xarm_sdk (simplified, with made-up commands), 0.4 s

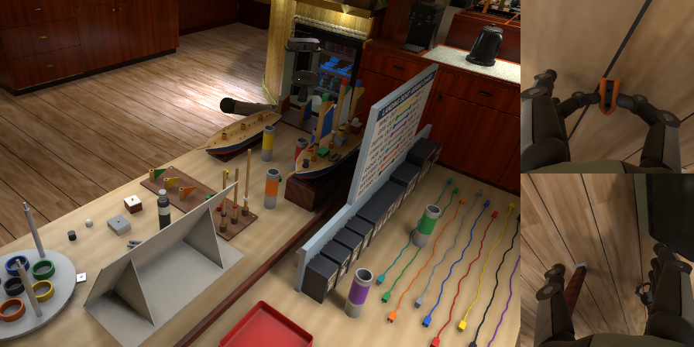R 338 -239 368, 0 0 -100, -54 84 0, 126, tips 0 -75 145, 23 74 147, 0 74 147, -23 74 147. L 539 147 36, -3 2 -100, 92 -38 -4, 20, tips 0 21 129, 23 -79 145, 0 -16 131, -23 -82 144. Base. Camera 2414 -709 1726, -80 16 -57, 14 99 7
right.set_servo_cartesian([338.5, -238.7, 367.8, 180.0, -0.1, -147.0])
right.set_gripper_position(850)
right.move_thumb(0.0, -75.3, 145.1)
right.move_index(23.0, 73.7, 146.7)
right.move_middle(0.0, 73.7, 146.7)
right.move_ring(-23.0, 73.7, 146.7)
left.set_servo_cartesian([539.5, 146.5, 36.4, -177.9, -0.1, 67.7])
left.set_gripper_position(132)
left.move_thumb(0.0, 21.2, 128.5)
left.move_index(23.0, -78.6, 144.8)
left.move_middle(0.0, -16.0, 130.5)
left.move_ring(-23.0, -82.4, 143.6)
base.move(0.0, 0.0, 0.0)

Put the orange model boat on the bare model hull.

right.set_servo_cartesian([338.2, -238.7, 368.1, 180.0, 0.0, -147.0])
right.move_index(23.0, 73.6, 146.8)
right.move_middle(0.0, 73.6, 146.8)
right.move_ring(-23.0, 73.6, 146.8)
left.set_servo_cartesian([534.4, 146.8, 111.9, -178.0, -0.1, 67.7])
left.set_gripper_position(31)
left.move_thumb(0.0, 15.1, 125.8)
left.move_index(23.0, -79.0, 144.8)
left.move_middle(0.0, -6.1, 126.3)
left.move_ring(-23.0, -82.0, 143.8)
base.move(0.0, 0.1, 0.0)
